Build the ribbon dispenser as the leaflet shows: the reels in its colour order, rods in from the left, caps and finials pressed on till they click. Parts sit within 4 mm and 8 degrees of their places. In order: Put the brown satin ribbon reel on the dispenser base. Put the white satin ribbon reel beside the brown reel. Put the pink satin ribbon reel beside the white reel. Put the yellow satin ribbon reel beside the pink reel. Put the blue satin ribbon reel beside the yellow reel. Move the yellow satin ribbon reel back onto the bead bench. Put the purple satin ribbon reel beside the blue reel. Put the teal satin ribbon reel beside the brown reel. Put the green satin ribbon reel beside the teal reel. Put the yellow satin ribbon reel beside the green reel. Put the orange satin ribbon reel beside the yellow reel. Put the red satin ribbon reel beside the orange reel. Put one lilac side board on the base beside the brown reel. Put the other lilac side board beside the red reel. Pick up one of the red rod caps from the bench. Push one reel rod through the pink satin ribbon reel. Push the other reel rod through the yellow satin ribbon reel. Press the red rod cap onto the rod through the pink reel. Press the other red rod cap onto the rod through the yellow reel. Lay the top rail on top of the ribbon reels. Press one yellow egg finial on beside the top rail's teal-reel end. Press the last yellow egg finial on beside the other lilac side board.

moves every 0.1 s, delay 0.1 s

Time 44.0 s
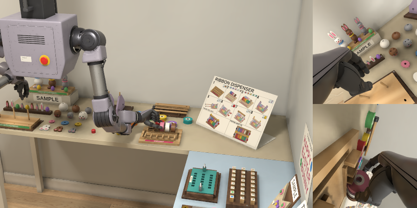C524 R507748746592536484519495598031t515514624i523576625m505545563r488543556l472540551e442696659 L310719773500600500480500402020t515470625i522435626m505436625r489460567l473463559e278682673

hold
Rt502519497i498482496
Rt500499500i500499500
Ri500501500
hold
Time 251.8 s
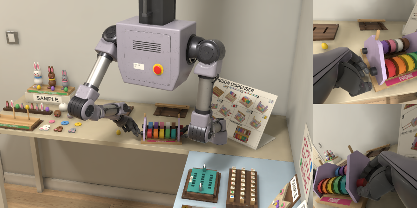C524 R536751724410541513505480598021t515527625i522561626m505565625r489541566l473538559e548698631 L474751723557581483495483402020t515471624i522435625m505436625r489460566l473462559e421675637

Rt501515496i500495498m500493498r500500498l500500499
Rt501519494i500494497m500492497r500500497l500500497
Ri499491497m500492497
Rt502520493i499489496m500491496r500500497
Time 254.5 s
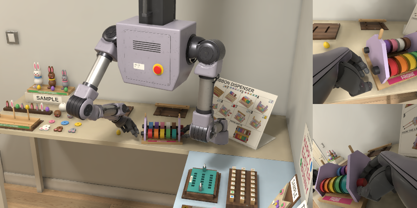C524 R537751724409540510502480598021t515528624i522563626m505564625r488543556l472540551e550699633 L473751722557581483496483402020t515471624i522435625m505436625r489460566l473462559e419674637

R512474498i501509500r500497506l501498505
R506460496t500496500m500504500r500497507l501498506
R495452493i500501500r500499506l500499504
R487454488r500500504l500500503
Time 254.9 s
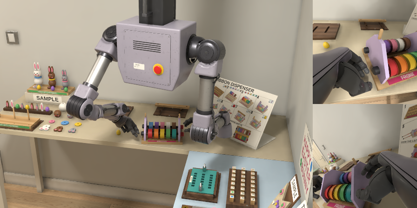C524 R540738723409540510502480598037t515521624i523573626m505573625r489540562l473538557e550698628 L473751722557580483496483402020t515471624i522435625m505436625r489460566l473462559e419673637

R484464484l500500502
R483481482r500500501
R486493485r500500501
R492499491
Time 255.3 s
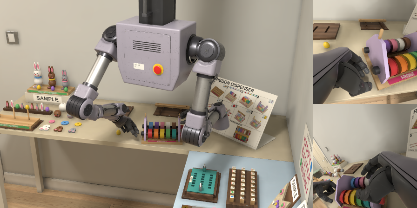C524 R534726716409540510502480598036t515521624i523573626m505572625r489540565l473538559e541696619 L473751722557581483496483402020t515471624i522435625m505436625r489460566l473462559e419674637

hold
hold
R500500501
Lt500504500i500497500m500496500
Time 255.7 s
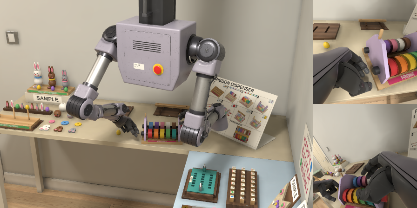C524 R533726715409540510502480598036t515521624i523573626m505572625r489540566l473538559e539695617 L473751722557581483496483402020t515471624i522435625m505436625r489460566l473462559e419674637

Lt500507500i501493500m500493500
Lt500508500i501492500m500491500
hold
hold
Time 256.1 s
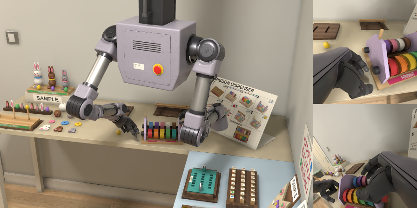C524 R532726715409540510502480598036t515521624i523573626m505572625r489540566l473538559e539695618 L473751722557581483496483402034t515478624i523428625m505428625r489460566l473462559e419674637

hold
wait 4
L499494501
L498482503
L499470508500500501500
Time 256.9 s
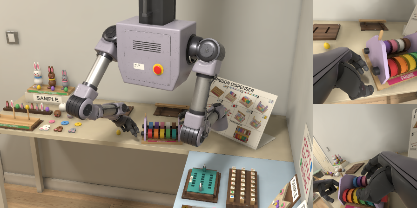C524 R533726715409540510502480598036t515521624i523573626m505572625r489540566l473538559e539695617 L472749723557581483496483402037t515479624i523427625m505426625r489460566l473462559e419673637

L504459515501500502500
L511453522502501502500
L514454526503502503500
L517459533503502503500
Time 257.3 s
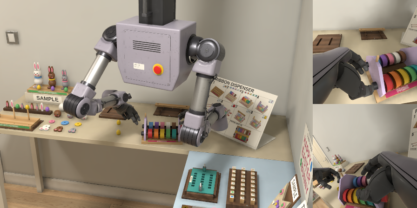C524 R532726715409540510502480598036t515521624i523573626m505572625r489540566l473538559e539695617 L475730731554583485495485401037t515479624i523427625m505426625r489460566l473462559e417674639

L521469539503502504500
L524483544504502505500
L526495547505502505500
L526505548505503505500
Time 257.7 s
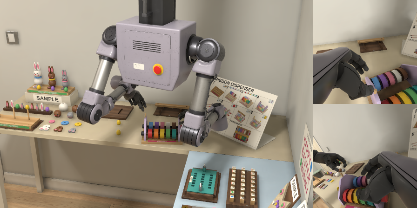C524 R532726715409540510502480598036t515521624i523573626m505572625r489540566l473538559e539695617 L483722746549586488494489401037t515479624i523427625m505426625r489460566l473462559e427685649

L525510548504503506500
L525512548504502506500
L526514548505502506500
L526515548505502506500
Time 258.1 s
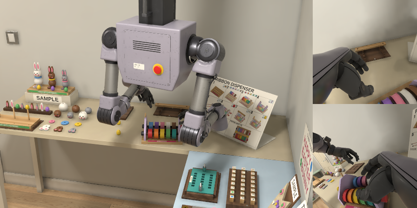C524 R532726715409540510502480598036t515521624i523573626m505572625r489540566l473538559e539695617 L493726766542590491491494401037t515479624i523427625m505426625r489460566l473462559e446696667

L525516548505502505500
R500500500 L524515547505502505500
L524516546505502506500
L525516546505502506500
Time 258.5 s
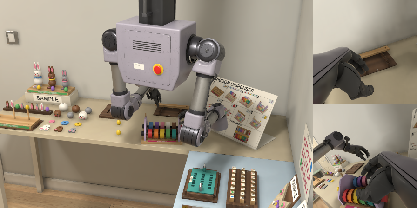C524 R532726715409540510502480598036t515521624i523573626m505572625r489540566l473538559e539695617 L503732786534594495487500401037t515479624i523427625m505426625r489460566l473462559e460699685

L525516547505502505500
L525515547505502505500
L525516547506502506500
L525516546506502505500
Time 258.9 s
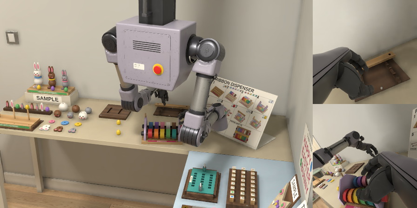C524 R532726715409540510502480598036t515521624i523573626m505572625r489540566l473538559e539695617 L514739806527596500483504401037t515479624i523427625m505426625r489460566l473462559e471696703

L524516545505502505500
L520515540504501505500
L514515529504500503500
L507514515503500502500
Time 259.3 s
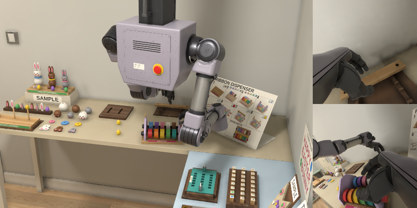C524 R533726715409540510502480598036t515521624i523573626m505572625r489540566l473538559e539695617 L524746825520598505480509402037t515479624i523427625m505426625r489460566l473462559e482685724

L502509505
hold
L499501500
hold
